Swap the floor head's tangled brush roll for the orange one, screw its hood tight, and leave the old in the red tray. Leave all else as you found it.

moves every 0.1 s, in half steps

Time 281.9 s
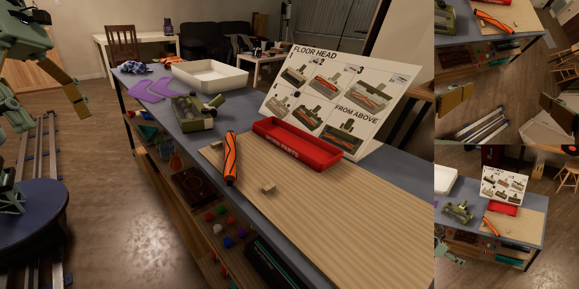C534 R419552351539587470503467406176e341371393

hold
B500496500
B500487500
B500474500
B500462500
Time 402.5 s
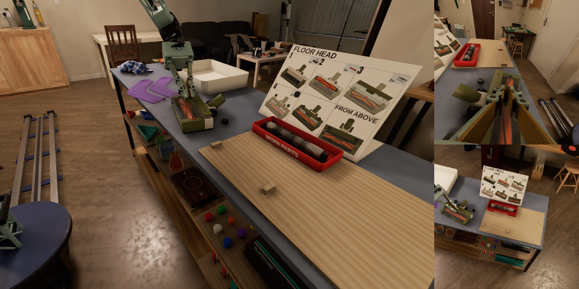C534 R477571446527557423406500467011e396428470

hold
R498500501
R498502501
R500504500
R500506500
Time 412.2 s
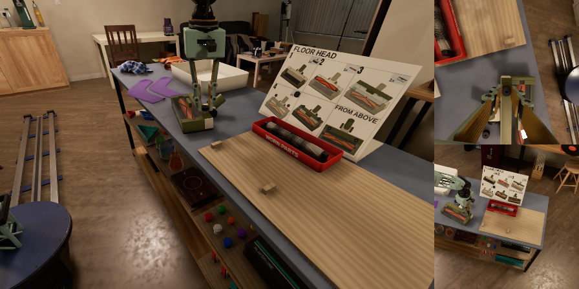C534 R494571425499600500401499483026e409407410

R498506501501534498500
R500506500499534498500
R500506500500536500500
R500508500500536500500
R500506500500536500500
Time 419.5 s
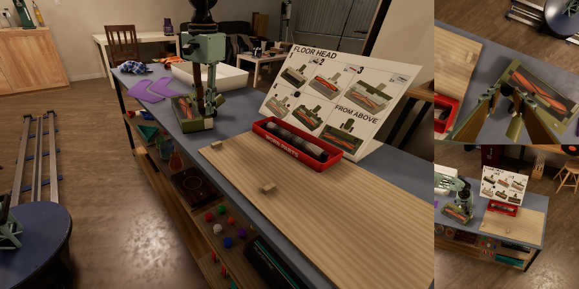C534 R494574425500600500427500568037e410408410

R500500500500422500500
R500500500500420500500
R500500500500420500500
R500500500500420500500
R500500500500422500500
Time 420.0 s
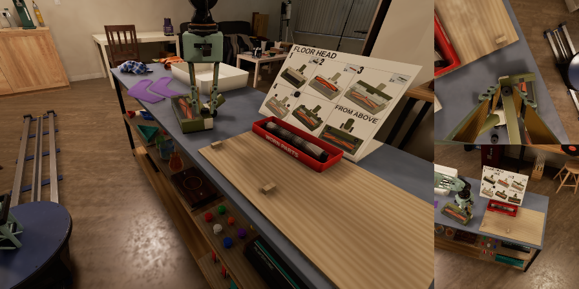C534 R494574425500600500400500498037e410408409

R500502500500422500500
R500500500500420500500
R500498500500420500500
R500500500500422500500
R500500500500422500500
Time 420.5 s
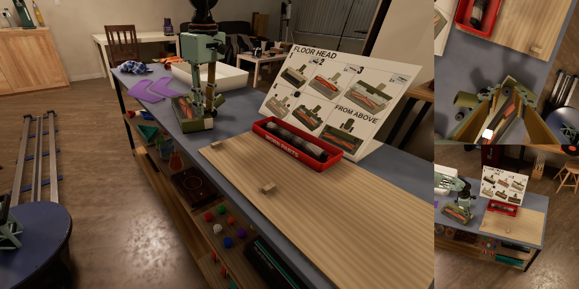C534 R494574425500600500436500423037e410408409

R500500500500420500500
R500500500500422500500
R500500500500430500479
R500500500500458500500
R500500500500482500500
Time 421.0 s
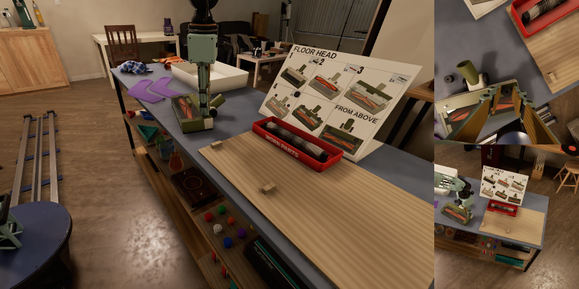C534 R494574425500600500495500400028e410408410

hold
hold
hold
hold
R500500500500536500500
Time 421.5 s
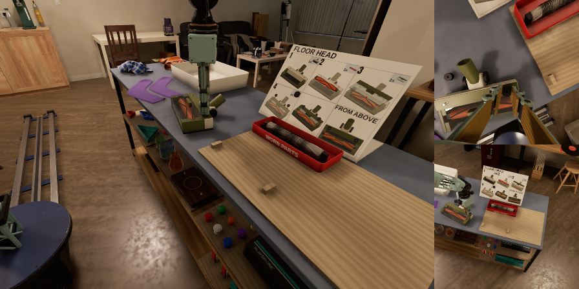C534 R494574425500600500493500400025e410408410

R500500500500570500500
R500500500500578500500
R500500500500580500500
R500500500500580500500
R500500500500580500500
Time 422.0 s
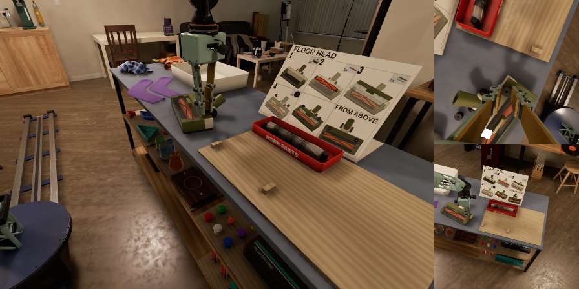C534 R494574425500600500426500433025e410408409

R500500500500580500500
R500500500500578500500
R500500500500578500500
R500500500500580500500
R500500500500580500500
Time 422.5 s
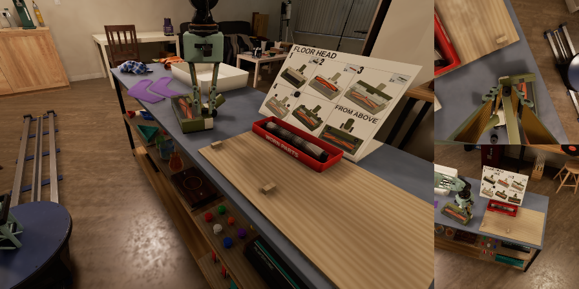C534 R494574425500600500400500504025e410408409

R500500500500580500500
R500500500500580500500
R500500500500578500500
R500500500498580501500
R498500501498580501500
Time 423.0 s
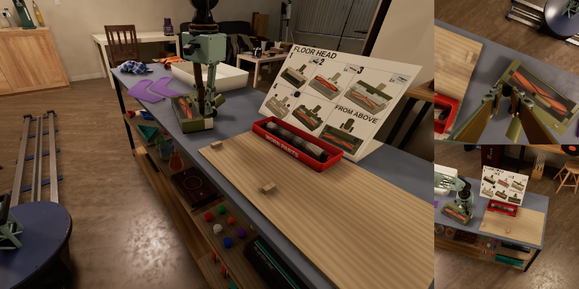C534 R494574425500600499432500573025e410409410

R498500501500580500500
R500500500500580500500
R500500500500580500500
R500500500500580500500
R498500501499578498500
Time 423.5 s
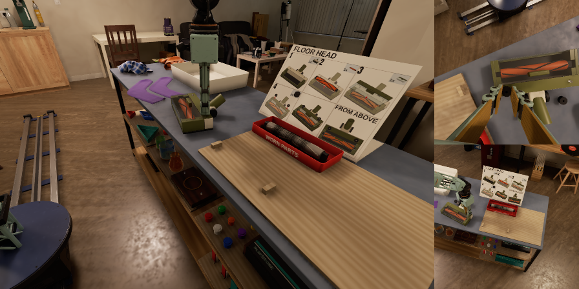C534 R494574425499600500495500600025e410409410

R498500501499578498500
R498500501500580500500
R500500500501580502500
R500500500501580502500
R500500500500580500500
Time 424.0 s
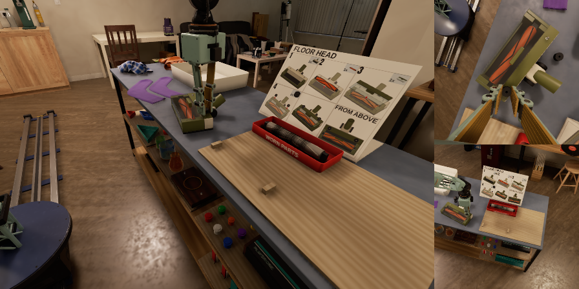C534 R494574425500600499572501569025e410409410

R498500501500580500500
R498500501500578500500
R498500501500580500500
R500500500500580500500
R500500500500580500500
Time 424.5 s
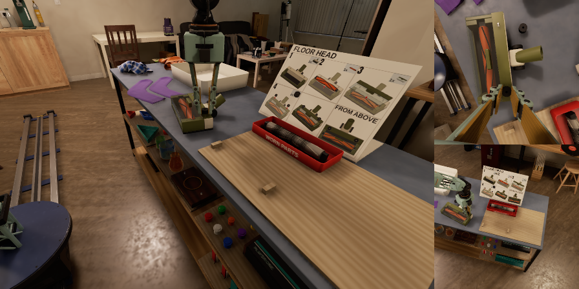C534 R494574425499600500600501499025e410409410

R498500501500580500500
R498500501500578500500
R500500500500578500500
R500500500499580498500
R500500500499580498500
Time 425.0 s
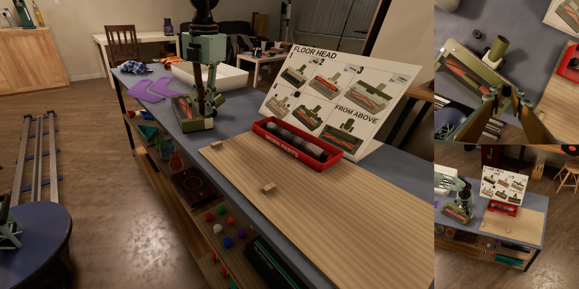C534 R494574425500600500571500430025e410409409

R500500500500580500500
R500500500500570500511
R500500500500538500500
hold
R500498500500500500500
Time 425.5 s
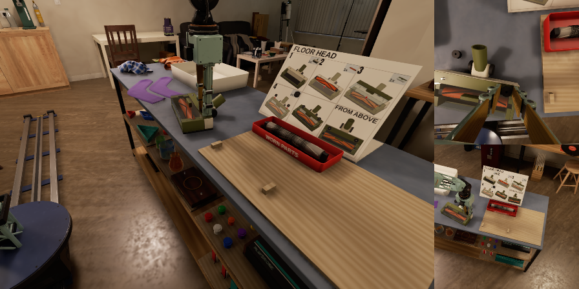C534 R494574425500600501537501407036e410409409

hold
hold
hold
hold
R500500500500466500500
R500502500500432500500
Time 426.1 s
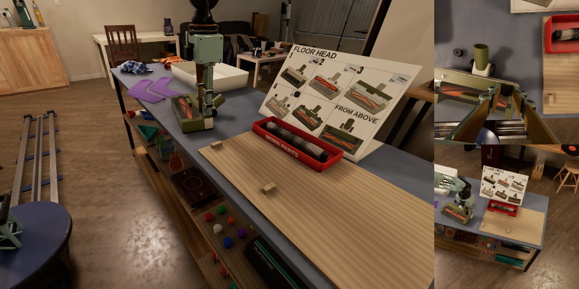C534 R494574425500600500547501412036e410408409

R500500500500420500500
R500500500500420500500
R500500500500420500500
R501500502500420500500
R501500502500420500500
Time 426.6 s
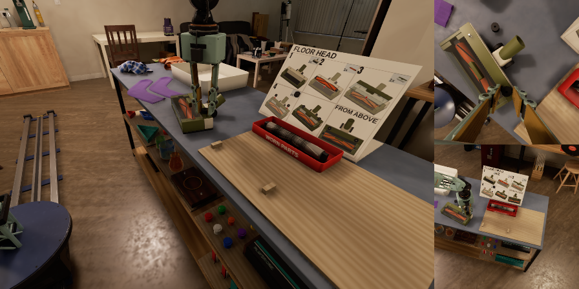C534 R494574425500600500595500470036e410409409

R500500500500420500500
R499500498500420500500
R500500500500420500500
R500500500500420500500
R500500500500422500500
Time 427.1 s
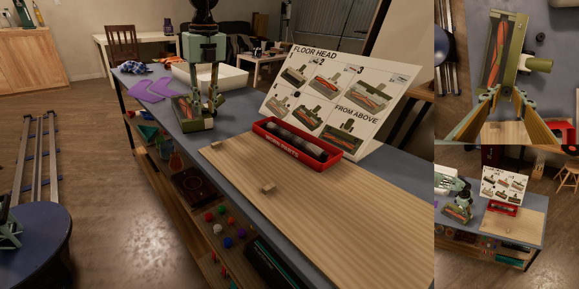C534 R494574425500600500589500546036e410409410

R500500500500422500500
R500500500500420500500
R500502500500420500500
R500500500500422500500
R500500500500422500500
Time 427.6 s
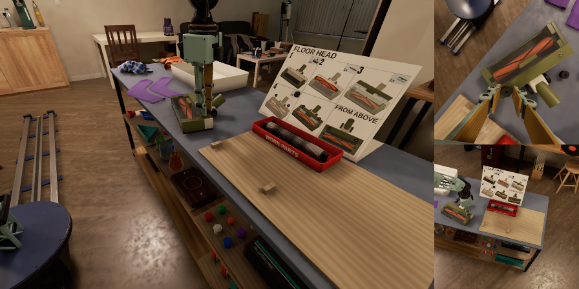C534 R494574425500600500532500595036e410409410

R500500500500420500500
R500500500500420500500
R500500500500422500500
R500500500500420500500
R500500500500420500500
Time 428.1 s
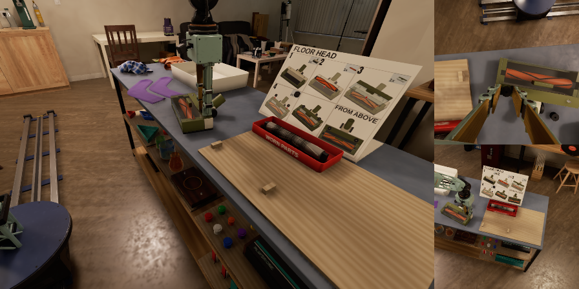C534 R494574425500600500456500590036e410408410

R500500500500422500500
R500500500500422500500
R500500500500420500500
R500500500500420500500
R500500500500420500500
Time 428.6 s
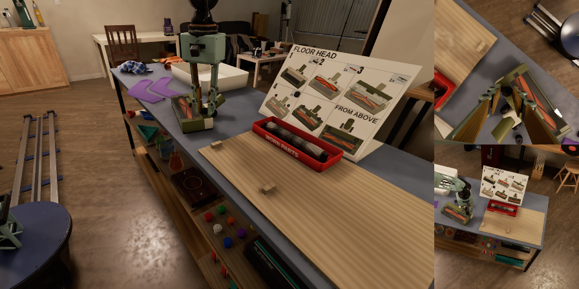C534 R494574425500600500406500534036e410408409

R500500500500420500500
R500500500500420500500
R500500500500422500500
R500500500500422500500
R500500500500422500500
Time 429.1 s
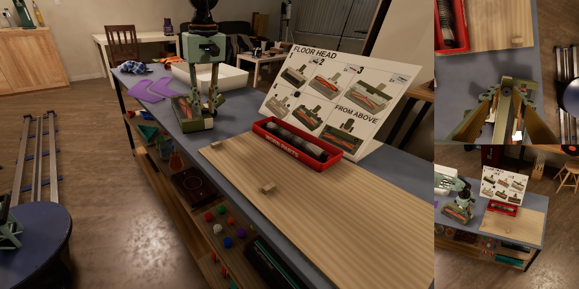C534 R494574425500600500409500458036e410409409

R500500500500420500500
R500500500500420500500
R500500500500420500500
R500500500500422500500
R500500500500424500500
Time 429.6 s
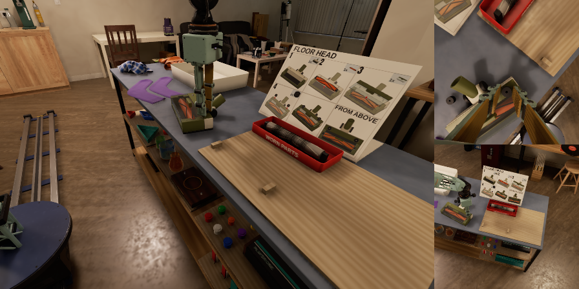C534 R494574425500600500464500407036e410409410

R500500500500434500480
R500500500500462500500
R500500500500486500500
hold
hold
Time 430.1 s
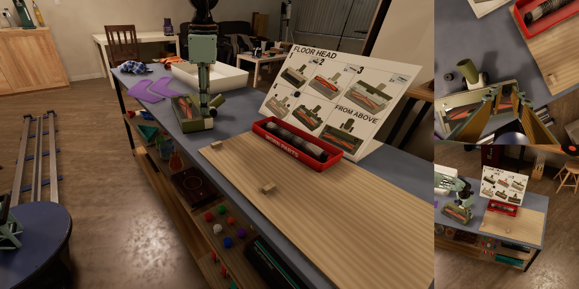C534 R494574425500600500497500400026e410409410

hold
hold
R500500500500536500500
R500500500500570500500
R500500500500580500500
R500500500500578500500
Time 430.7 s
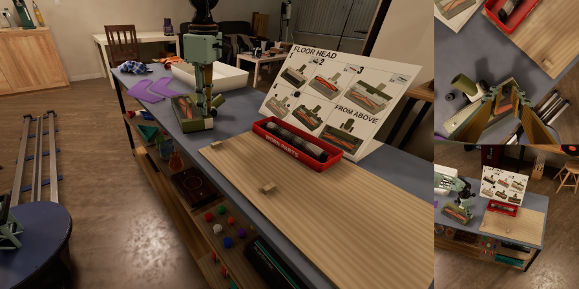C534 R494574425500600500456500410026e410409409

R500500500500578500500
R500500500500580500500
R500500500500580500500
R500500500500580500500
R500500500500580500500
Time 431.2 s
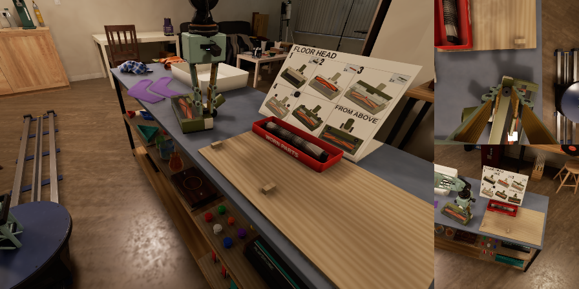C534 R494574425500600500406500467026e410409409

R500500500500580500500
R500500500500578500500
R500500500500580500500
R500500500500580500500
R500500500500578500500
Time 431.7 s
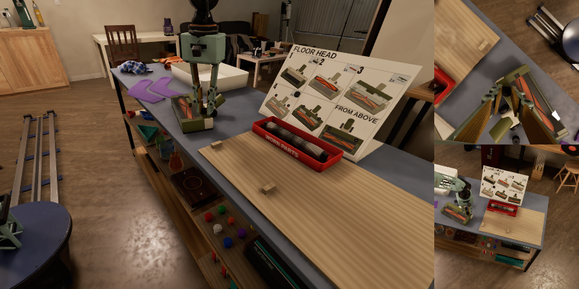C534 R494574425500600500410500543026e410409410

R500500500500578500500
R500500500500580500500
R500500500500580500500
R500500500500580500500
R500500500500580500500
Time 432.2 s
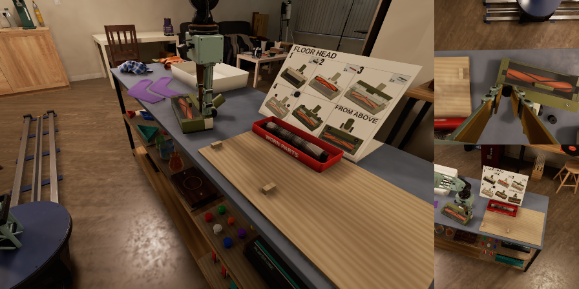C534 R494574425500600500465500594026e410409409

R500500500500580500500
R500500500498580501500
R500500500498578501500
R500500500500578500500
R500500500500580500500
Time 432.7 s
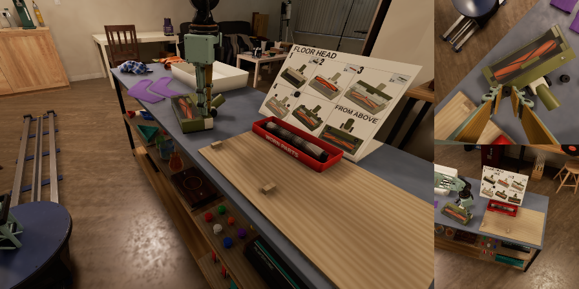C534 R494574425499600500540500592026e410409410

R500500500500580500500
R500500500500580500500
R500500500500580500500
R500500500500580500500
R500500500500578500500
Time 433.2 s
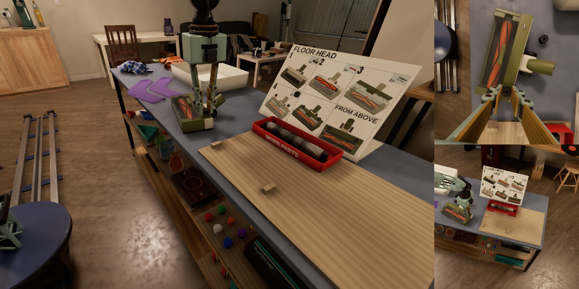C534 R494574425499600500593501537026e410409409

R500500500500580500500
R500500500500580500500
R500500500498580501500
R500500500498578501500
R500500500500580500500
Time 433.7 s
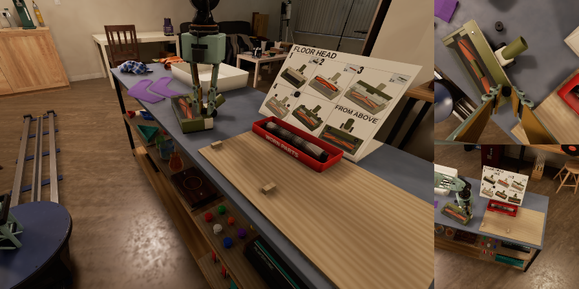C534 R494574425499600500595501469026e410409410

R498500501502580499500
R500500500500578500500
R500498500498580501500
R500498500500570500510
R500498500499538498500
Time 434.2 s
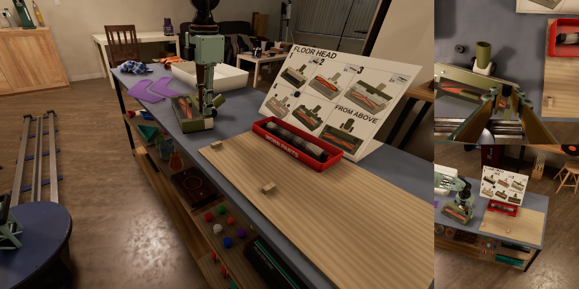C534 R494574425499600500542500409028e410409409

R500498500500510500500
R499500502500500500500
hold
hold
hold
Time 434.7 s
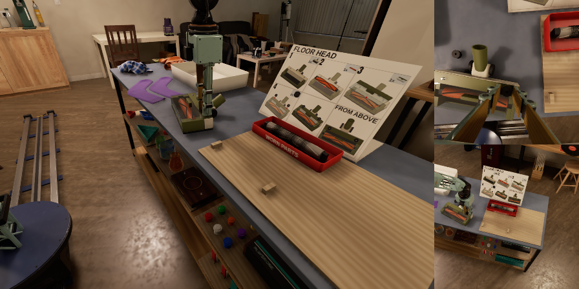C534 R494574425500600500538500407036e410409410

R500500500500466500500
R500500500500430500500
R500500500500420500500
R500500500500420500500
R500500500500420500500
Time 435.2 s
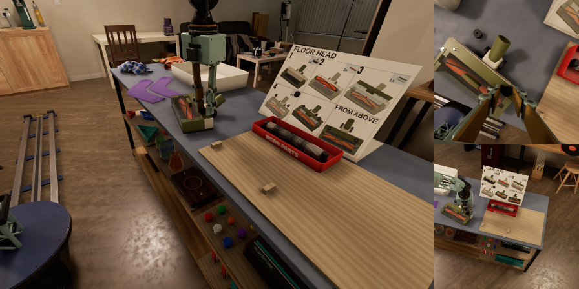C534 R494574425500600500577500436036e410409410

R500500500500420500500
R500500500501420502500
R500500500501420502500
R500500500500420500500
R500500500500420500500
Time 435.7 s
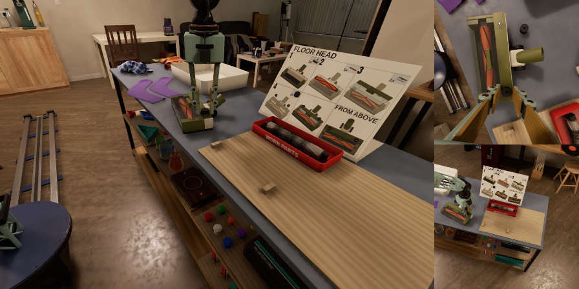C534 R494574425499600500599501517036e410409410

R500500500500422500500
R500502500500422500500
R500500500500420500500
R500500500500420500500
R499500498500420500500
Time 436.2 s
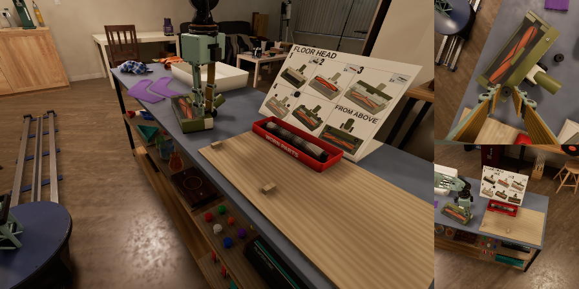C534 R494574425500600500559501581036e410409410

R499498498500422500500
R500500500500420500500
R500500500500420500500
R500500500500422500500
R500500500500422500500
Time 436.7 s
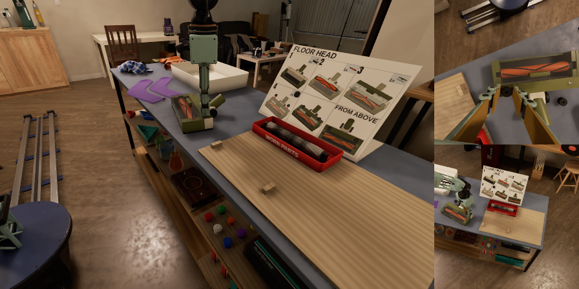C534 R494574425500600500485500599036e410408410

R500500500500420500500
R500500500501420502500
R500500500500422500500
R502500499500420500500
R500500500500420500500
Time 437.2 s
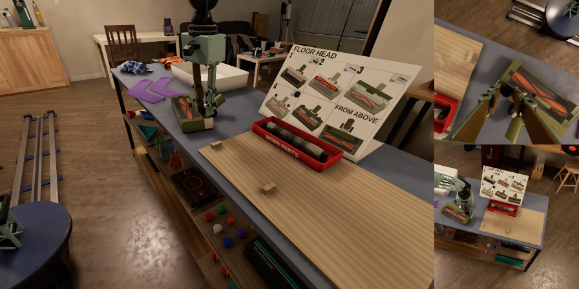C534 R494574425500600500420500561036e410409410

R500500500500420500500
R500500500500420500500
R500500500500420500500
R500500500500422500500
R500500500500422500500
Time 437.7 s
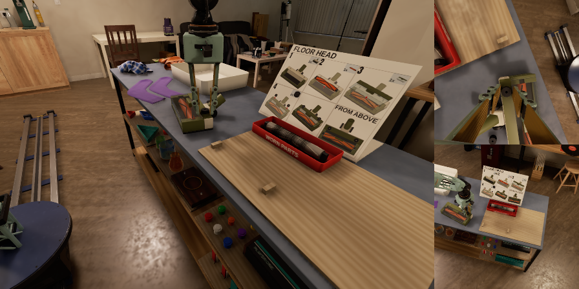C534 R494574425500600500400500495036e410409410

R500500500500420500500
R500502500500420500500
R500500500500420500500
R500498500500420500500
R500500500500422500500
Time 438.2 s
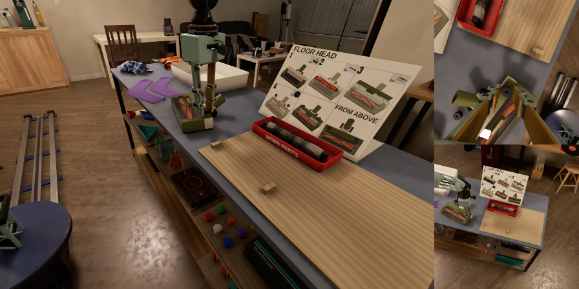C534 R494574425500600500433500426036e410408410

R500500500500422500500
R500500500500422500500
R500500500500434500480
R500500500500462500500
R500500500500486500500
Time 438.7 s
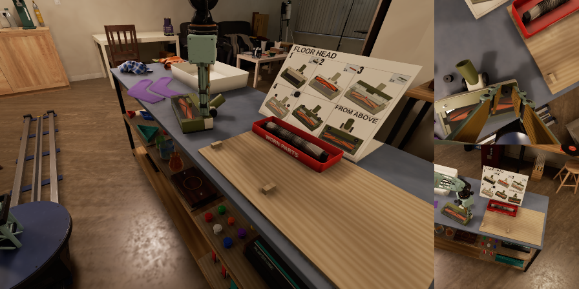C534 R494574425500600500494500400032e410408410

hold
hold
hold
hold
R500500500500534500500
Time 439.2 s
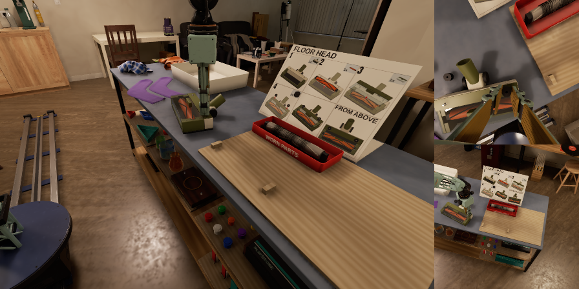C534 R494574425500600500494500400026e410409410

R500500500500568500500
R500500500500578500500
R500500500500578500500
R500500500500578500500
R500500500500578500500
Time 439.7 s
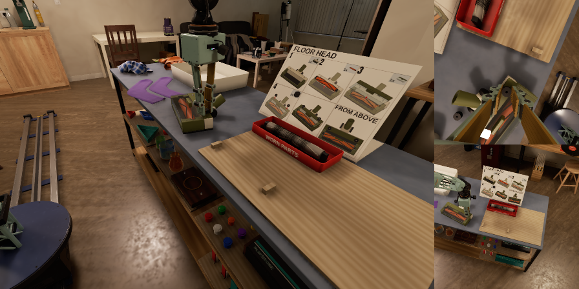C534 R494574425500600500427500432026e410409410

R500500500500578500500
R500500500500578500500
R500500500500578500500
R500500500500578500500
R500500500500578500500
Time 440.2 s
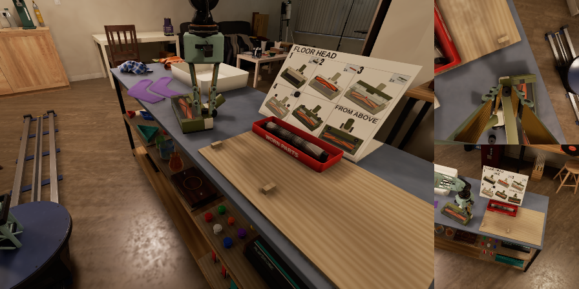C534 R494574425500600500400500501026e410409410

R500500500500580500500
R500500500500578500500
R500500500500578500500
R500500500500578500500
R500500500500578500500
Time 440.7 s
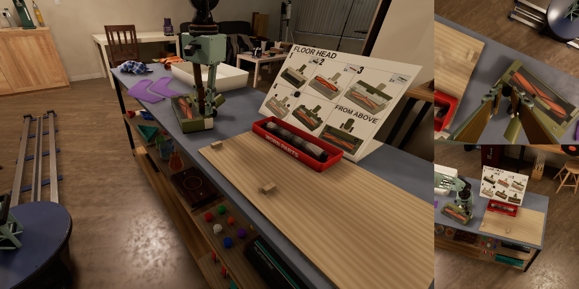C534 R494574425500600500428500570026e410409410

R500500500500578500500
R500500500500578500500
R500500500500578500500
R500500500500576500500
R500500500498564501500
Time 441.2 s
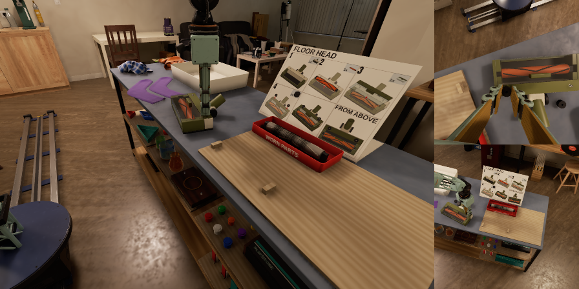C534 R494574425500600500494500600026e410409409

R500500500498552501500
R500500500500548500500
R500500500500546500500
R500500500500546500500
R500500500500548500500
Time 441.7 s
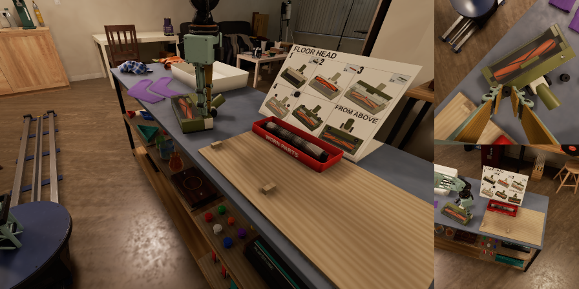C534 R494574425500600500538500592026e410409410

R500500500500548500500
R500500500500548500500
R500500500500548500500
R500500500500546500500
R500498500500536500500
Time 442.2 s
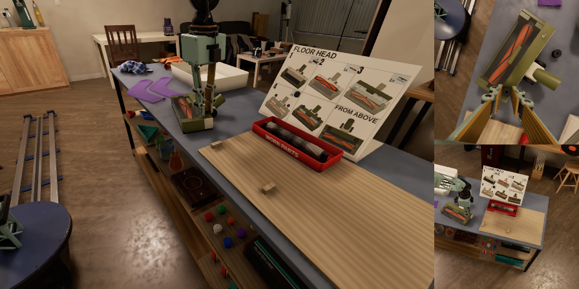C534 R494575425500600500573500568026e410409409

R500498500500524500500
R500498500500518500500
R500498500500518500500
R500498500500518500500
R500498500500520500500
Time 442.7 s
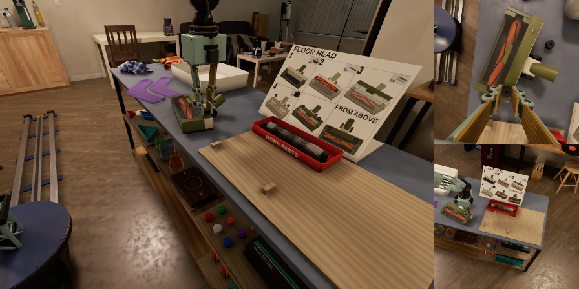C534 R494575425500600500584500555026e410409409

R498498501498530501500
R498498501498540501500
R500498500500546500500
R500498500500546500500
R500498500500548500500
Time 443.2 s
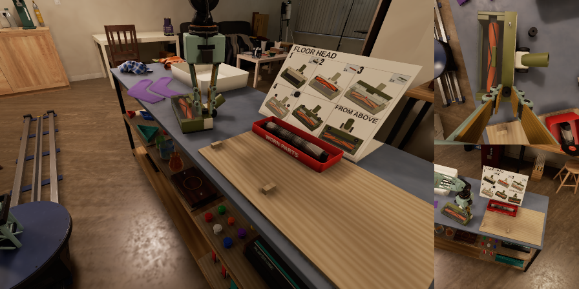C534 R494575425500600500598500519025e410409410

R500498500500548500500
R502498499500536500500
R500500500500500500500
hold
hold
